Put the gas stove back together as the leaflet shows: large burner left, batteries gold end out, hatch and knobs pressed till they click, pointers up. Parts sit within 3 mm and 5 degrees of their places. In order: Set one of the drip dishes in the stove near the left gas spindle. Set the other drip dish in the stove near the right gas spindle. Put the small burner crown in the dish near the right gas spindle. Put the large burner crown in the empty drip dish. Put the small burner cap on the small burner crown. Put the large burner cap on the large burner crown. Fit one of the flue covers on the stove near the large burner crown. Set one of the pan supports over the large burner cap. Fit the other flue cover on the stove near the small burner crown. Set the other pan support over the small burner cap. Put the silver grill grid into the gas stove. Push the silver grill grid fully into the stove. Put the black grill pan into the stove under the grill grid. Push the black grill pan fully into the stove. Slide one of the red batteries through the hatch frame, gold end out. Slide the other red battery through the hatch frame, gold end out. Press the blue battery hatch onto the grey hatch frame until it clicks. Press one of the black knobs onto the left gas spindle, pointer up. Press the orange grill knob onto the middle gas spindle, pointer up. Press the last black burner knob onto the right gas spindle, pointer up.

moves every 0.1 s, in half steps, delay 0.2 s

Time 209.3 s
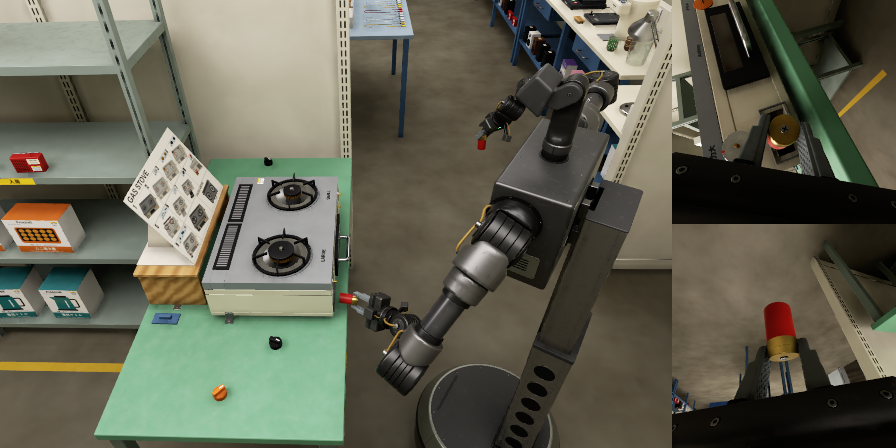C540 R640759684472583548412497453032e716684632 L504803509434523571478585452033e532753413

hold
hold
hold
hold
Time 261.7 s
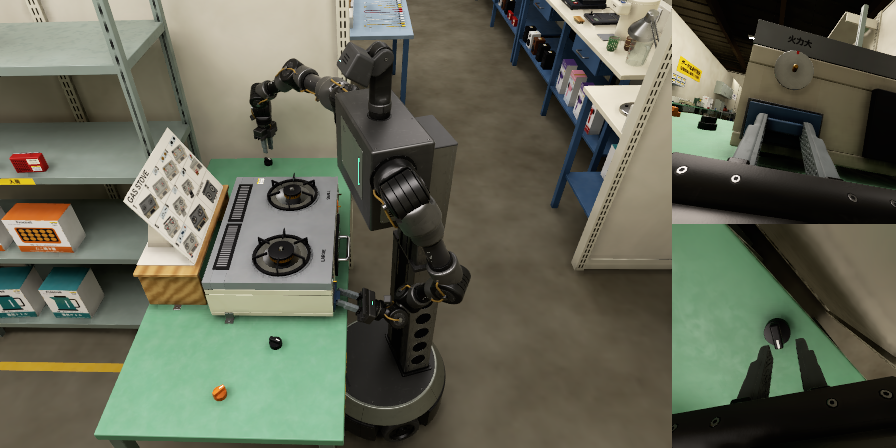C540 R411798731499600500554500584028e454694699 L492802513411454503503500600039e576770496

L505494497
hold
R498500499
hold
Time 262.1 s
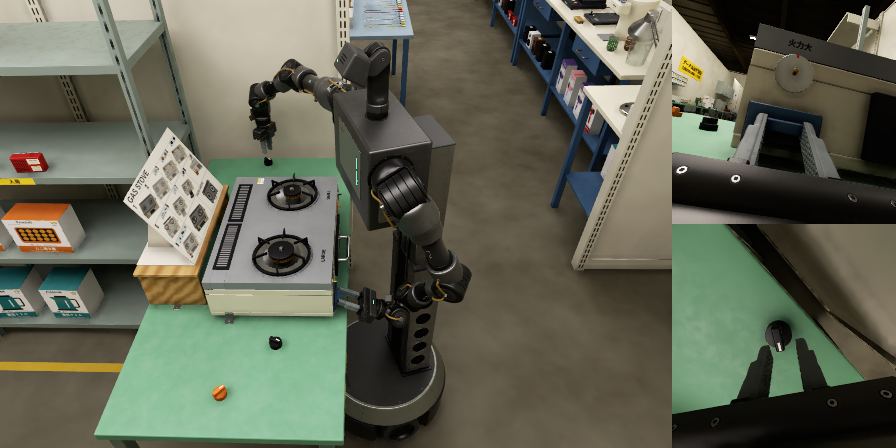C540 R410798731500600500554500584028e454694699 L492801512411454502503499600039e578770496

hold
L511502499
R502500501 L519502499
L525504501
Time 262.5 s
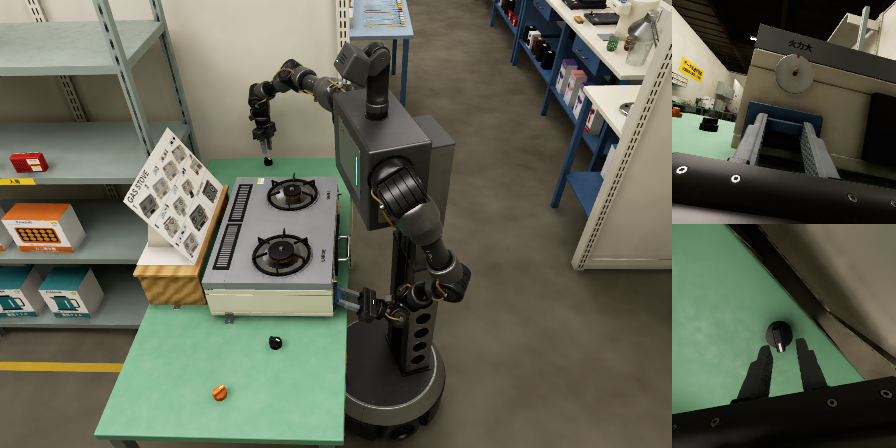C540 R410798731500600500554500584028e454694699 L492801512412453502502499600039e578770496

L522502502499498502500
L514502502
L506500500
hold
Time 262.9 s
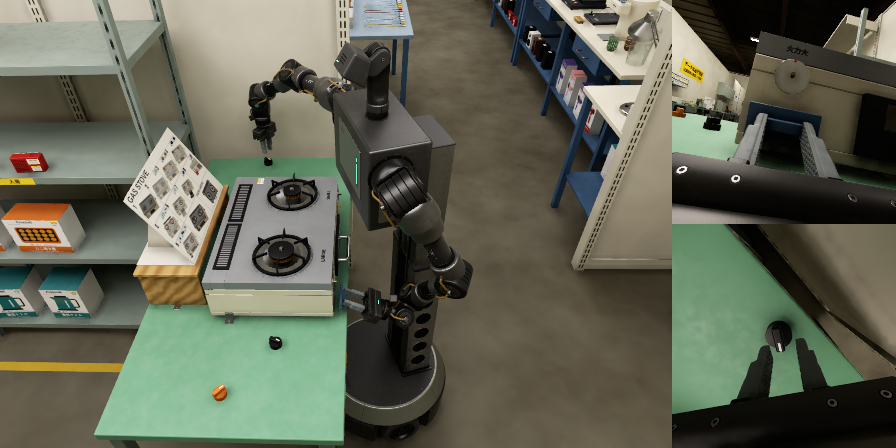C540 R410798731500600500554500584028e454694699 L497802512412453502502499600039e580768499

hold
L500500500
L496500499499500496500
L488500497499496487500
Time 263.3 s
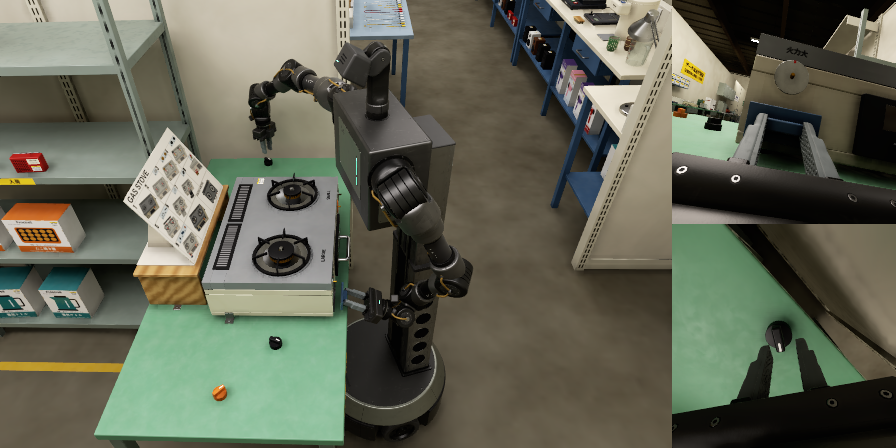C540 R410798731500600500554500584028e454694699 L497802512412453501502499600039e580768500

L485502496500492479500
L485502496500492477500
L490502497501494482500
hold
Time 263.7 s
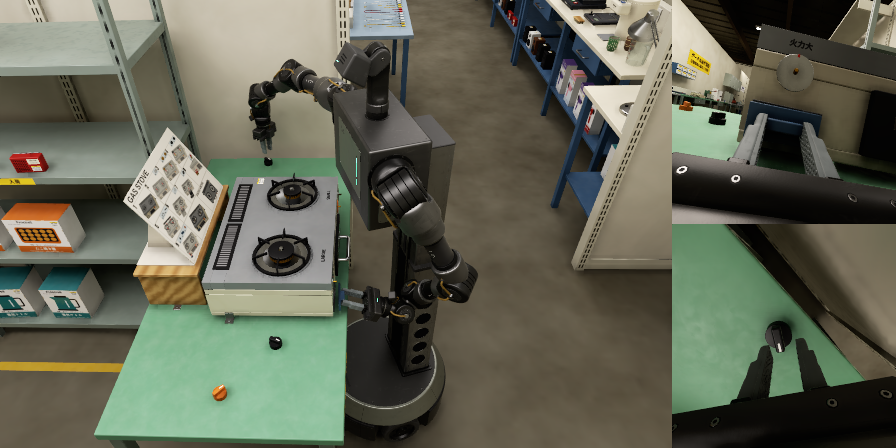C540 R410799731500600500554500584028e454694699 L495802512408462498498500600039e582768494

hold
hold
L498500499
L494498500
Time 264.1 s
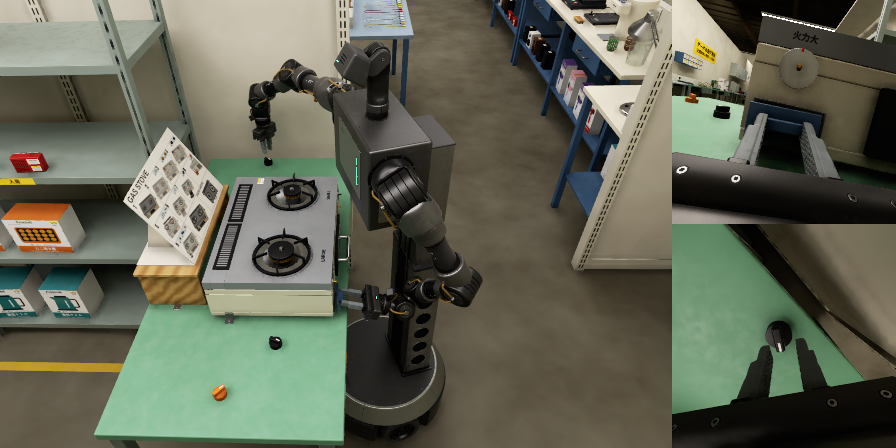C540 R410799731500600500554500584028e454694699 L494802512405468496496499600039e583767490

L490498499
L492500500
L496498501
L499496504
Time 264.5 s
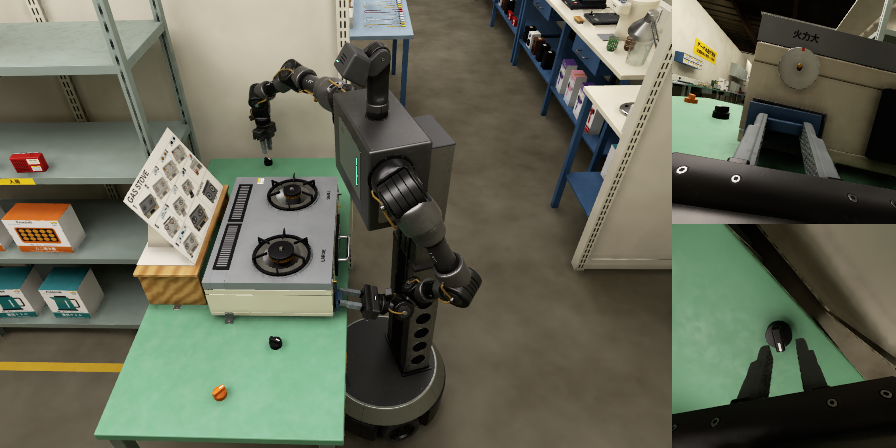C540 R410798731500600500554500584028e454694699 L493802512405468496496499600039e583767489

L500494506
L500490508
L498490508501502504500
L496490505501504511500
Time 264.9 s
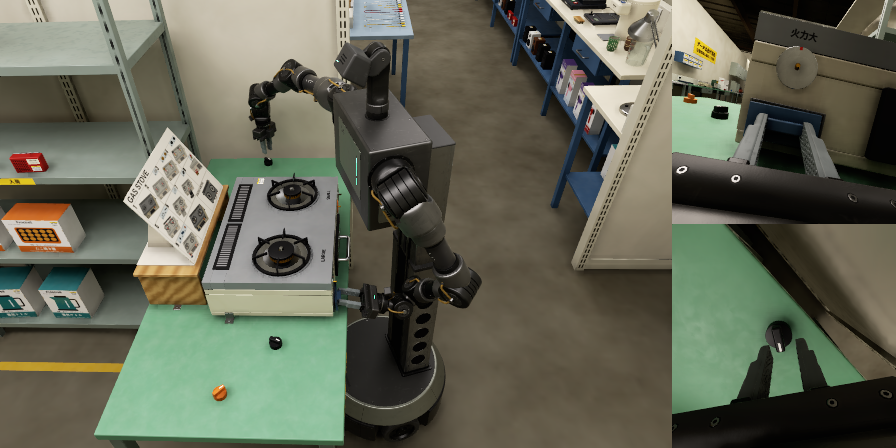C540 R410799731500600500554500584028e454694699 L492802512405468496496500600039e583767489

L495492505502506515500
L493492504503508518500
L493492502503508518500
L493492502501506517500
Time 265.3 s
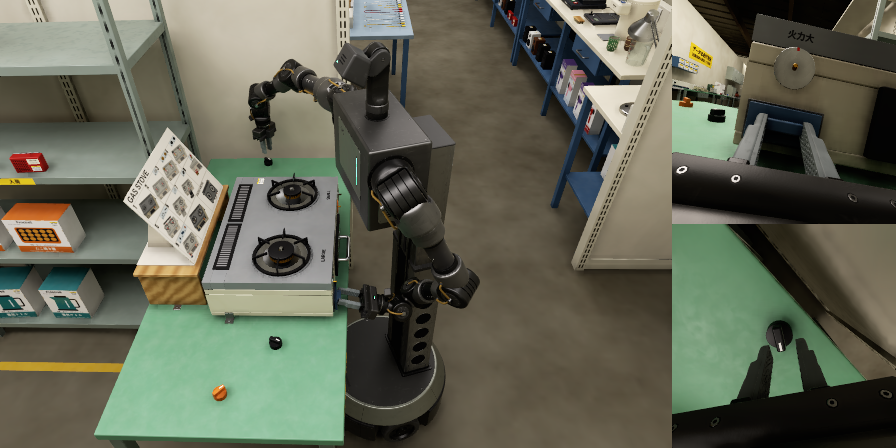C540 R410798731500600500554500584028e454694699 L492802513406465498498501600039e582768490

L493494502503504513500
L491496502503502511500
L487496501
L484496500
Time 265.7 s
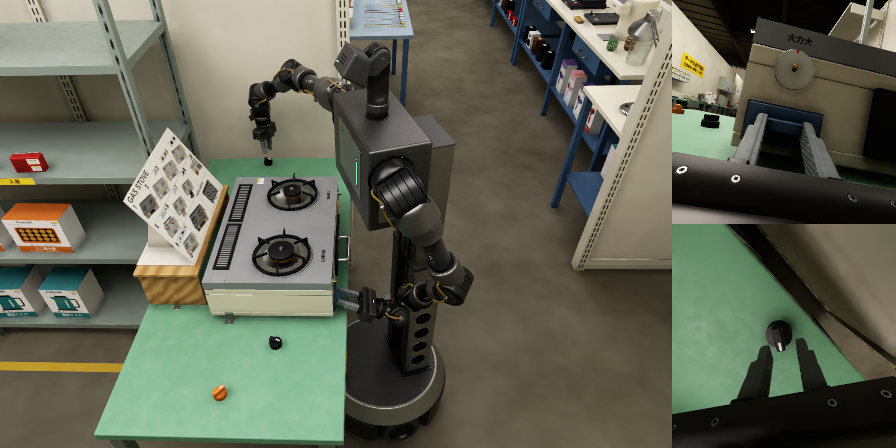C540 R410798731500600500554500584028e454694699 L492802513410457502502500600039e579769493

L479496500501500504500
L475496501
L473496501
L466496501
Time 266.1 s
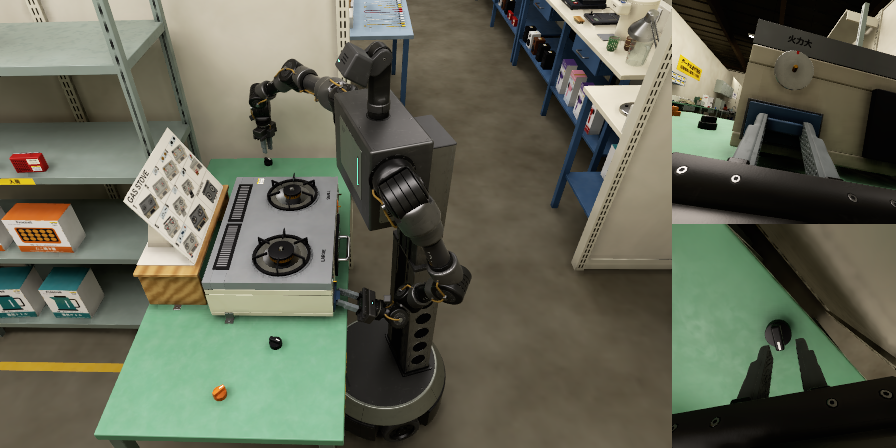C540 R411798731500600500554500584028e454694699 L492802513411454503504500600039e577770495

L462496502
L494502500500500500500
L494498500500498500500
hold
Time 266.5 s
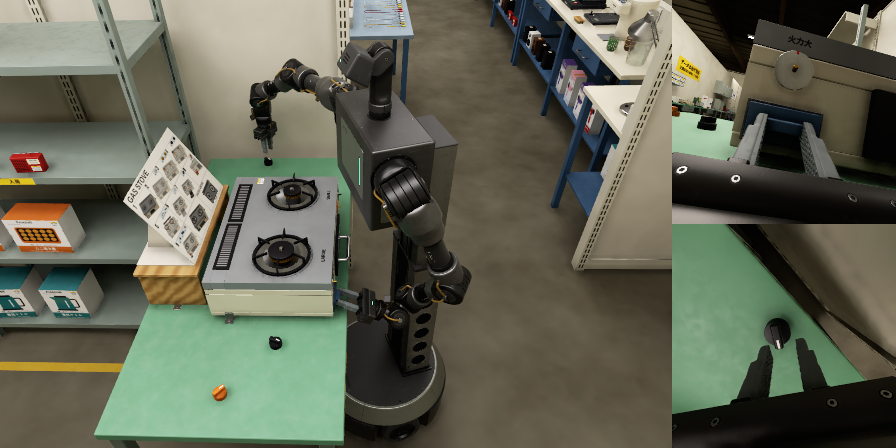C540 R411798731499600500554500584028e454694699 L492802513411454503504500600039e577770495

hold
R501498498
hold
hold
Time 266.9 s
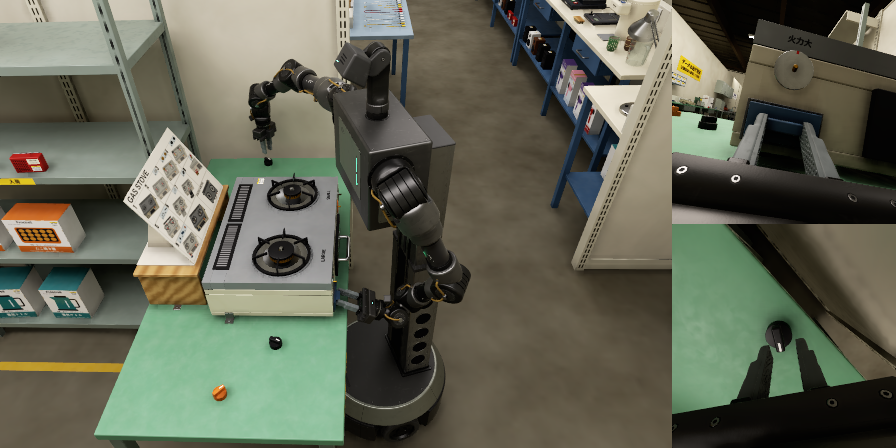C540 R410798731500600500554500584028e454695699 L492802513411454503503500600039e577770496

L488496499
L484496500
L477496500501498502500
L473496501
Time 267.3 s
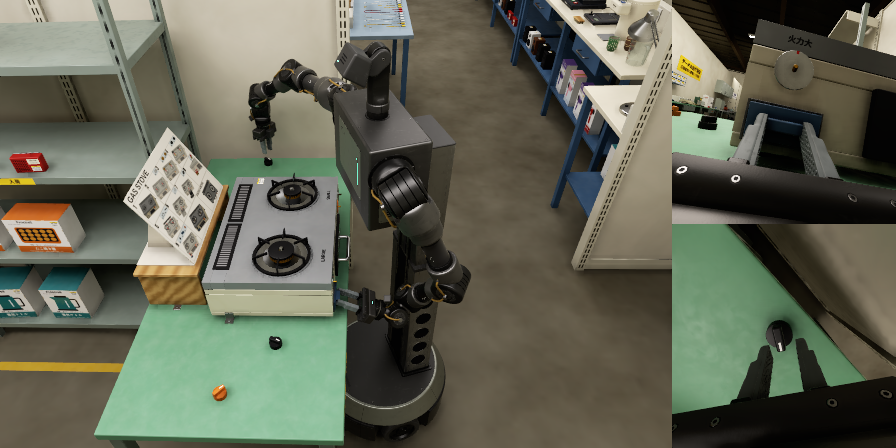C540 R410798731500600500554500584028e454694699 L492802513411454503503500600039e577770495

R498502501 L468496502
R495504503 L465496500
L463494500
L460494501
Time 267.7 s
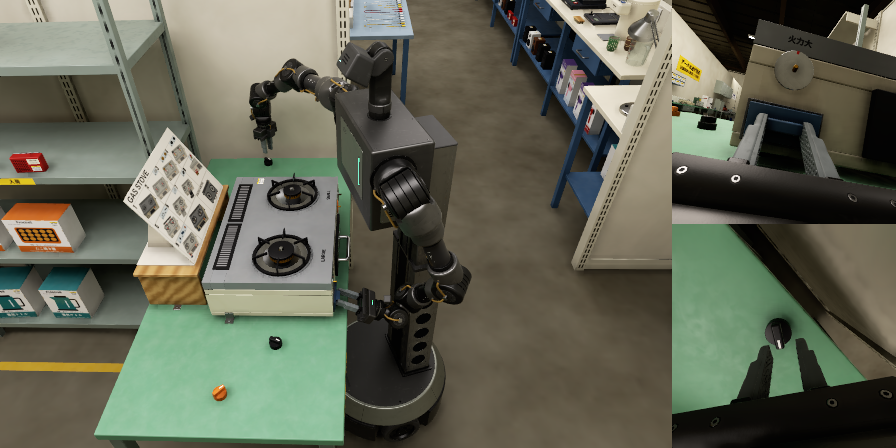C540 R411798731499600500554500584028e454694699 L492802513411454503503499600039e577770496

hold
hold
L458494501
hold
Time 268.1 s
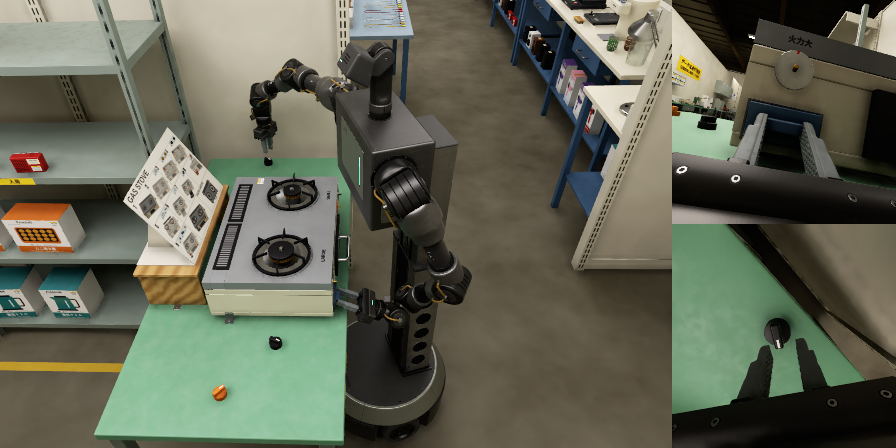C540 R411798731499600500554500584028e454694699 L492802513411454503503499600039e577770495

hold
hold
L456494500
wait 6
L458494501
L463494500
L471494498502498501500
L478494498504498501500
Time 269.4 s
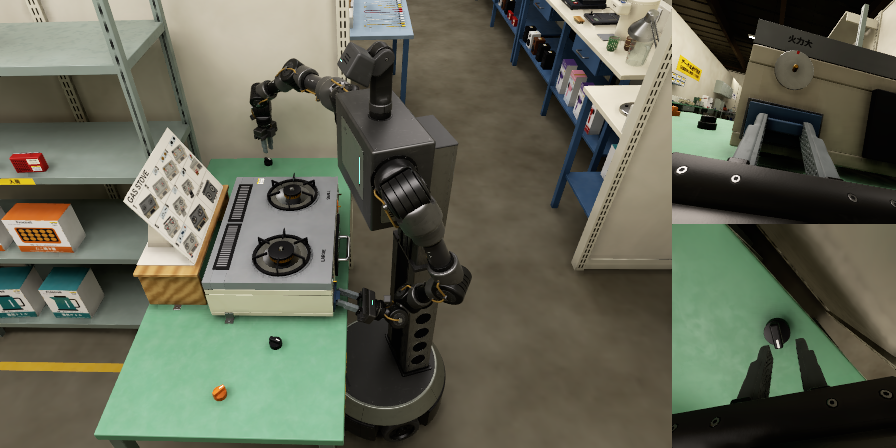C540 R411798731499600500554500584028e454694699 L492802513411454503503499600039e577770495

L480494497506498502500
R494502498 L485494496
L487496496
L488496497
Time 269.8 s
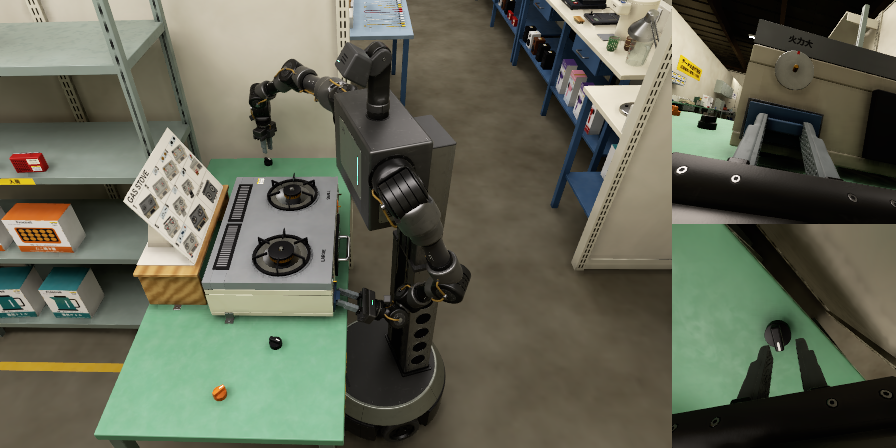C540 R411798731500600500554500584028e454694699 L492802513411454503503499600039e577770496

R496502499
L489494495
hold
L491494495
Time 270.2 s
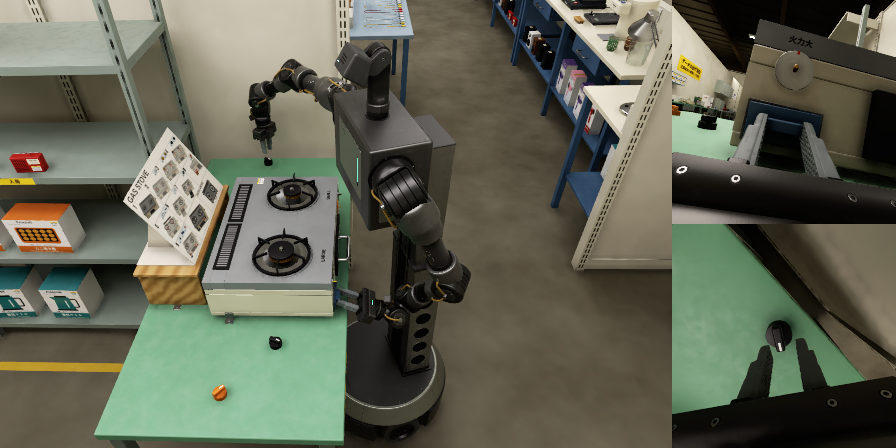C540 R410798731500600500554500584028e454694699 L492802513411454503503499600039e577770496

L492494498
hold
R500500500 L490494499
L492496500
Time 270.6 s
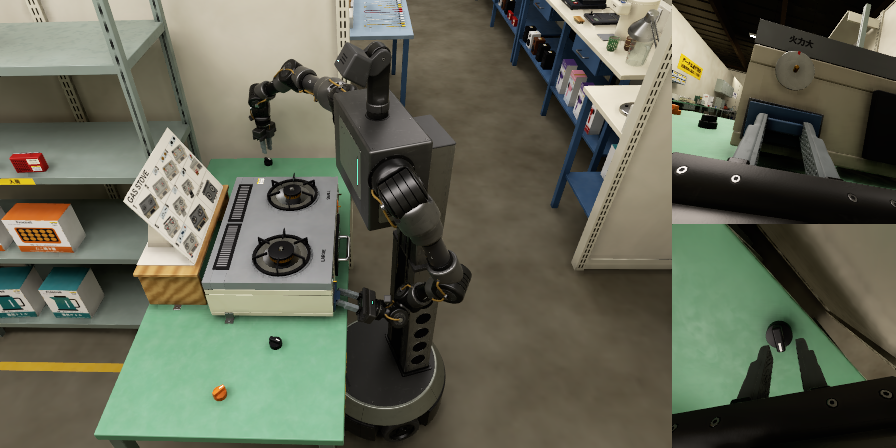C540 R410798731500600500554500584028e453695699 L492802513411455502503499600039e578770496

L491498502
R500502500
L490500499
L492500498
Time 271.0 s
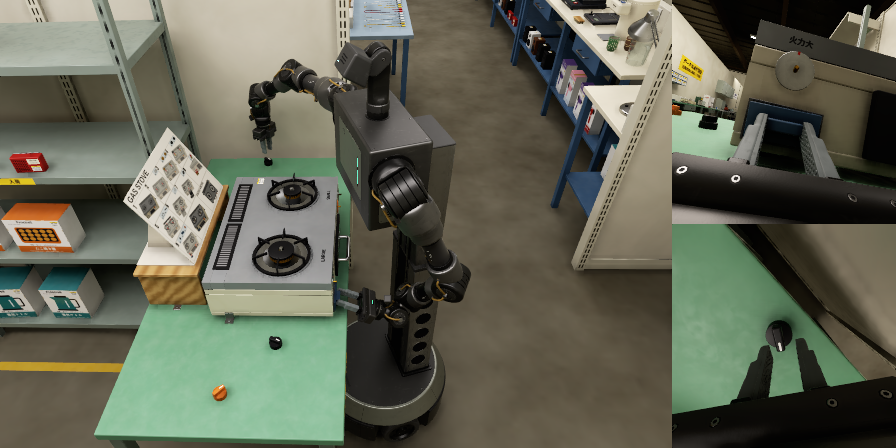C540 R410798731500600500554500584028e454694699 L492802513411454502503498600039e578770497

hold
L492502498
L491502495
L491500493
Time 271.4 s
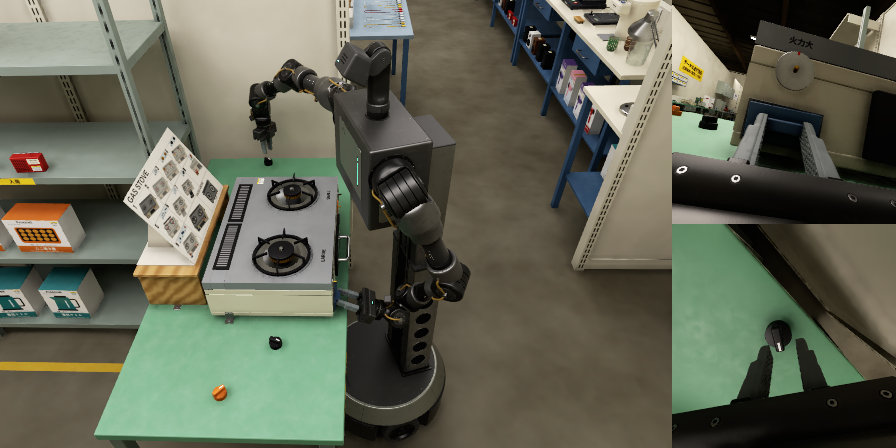C540 R410799731500600500554500584028e454694699 L492802513411454502503498600039e577770497

hold
L493498494
hold
L491496493
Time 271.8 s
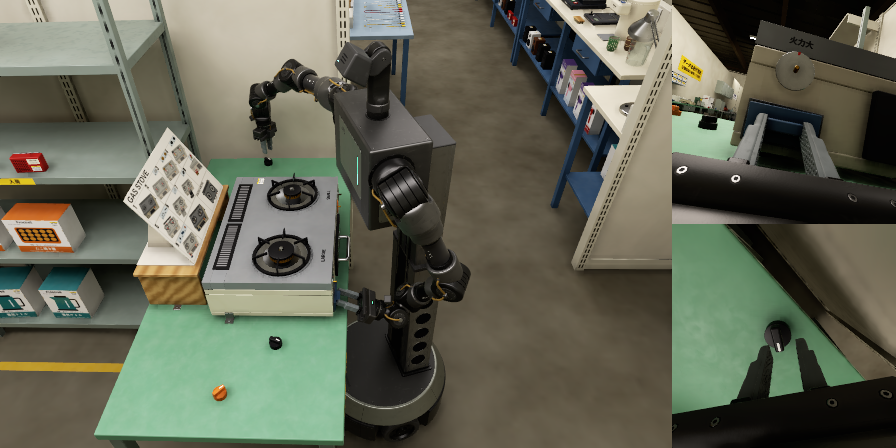C540 R411799731500600500554500584028e454695699 L492802512411454502503498600039e577770497

hold
L493494496
R496498499 L492494498
hold
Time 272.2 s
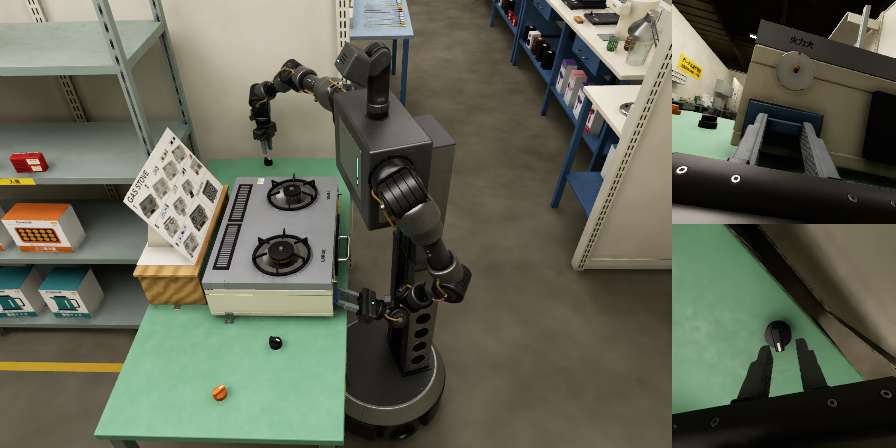C540 R411799731500600500554500584028e454695699 L492802512411454502503498600039e578770496

R500500500 L492492500
L491494502
L491494504
L490494506
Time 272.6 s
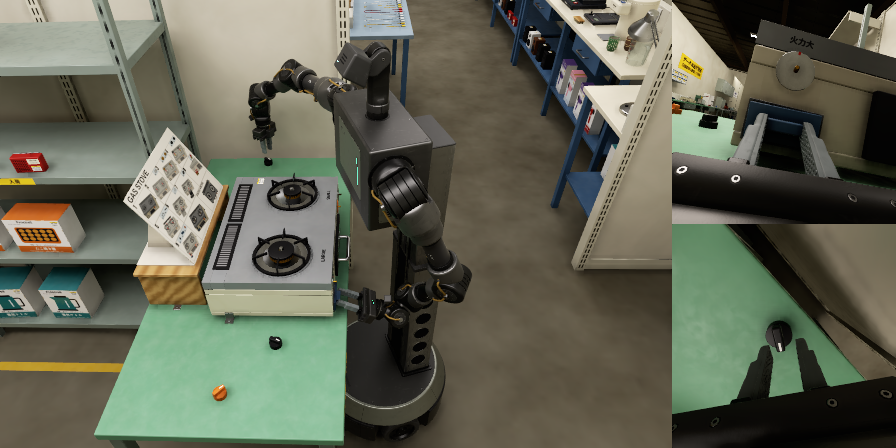C540 R410798731500600500554500584028e454695699 L492802512411455502503498600039e578770496

L492496506
L492498506
hold
L492500508
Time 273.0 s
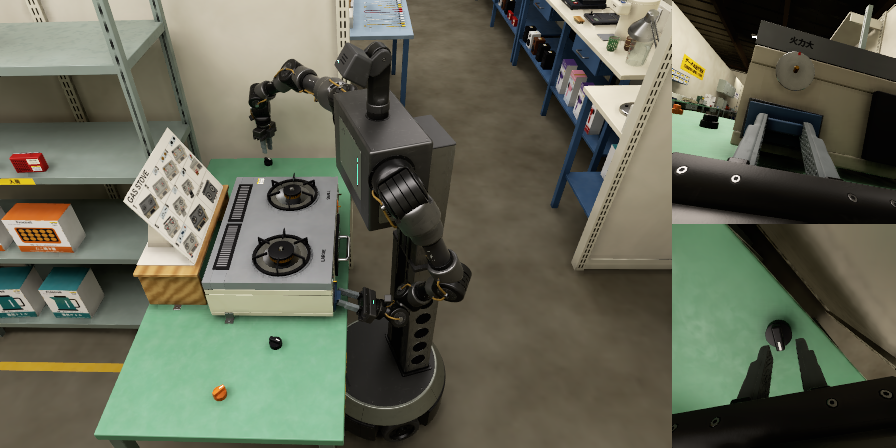C540 R410798731500600500554500584028e454694699 L492802513411454501502498600039e578770497

L492502508
L492504506
L493504504
L491502502504502499500
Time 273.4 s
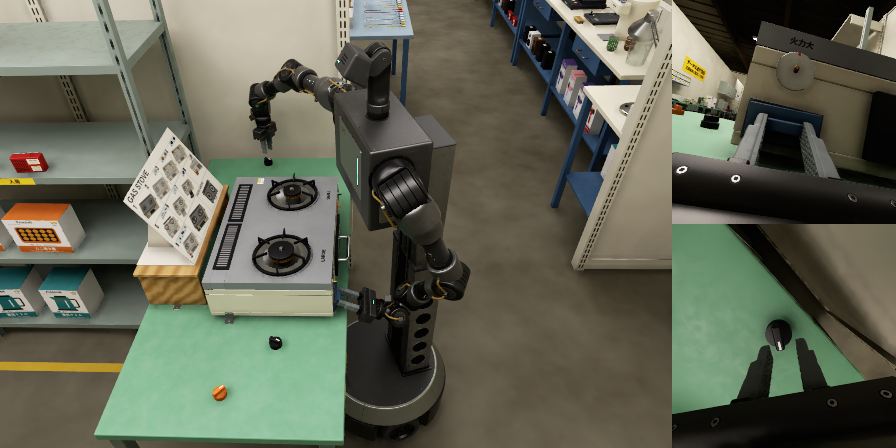C540 R411798731500600500554500584028e454694699 L492802513412453500501497600039e578770499

L492500498
L493498496
L493496494
L493496494500502500500
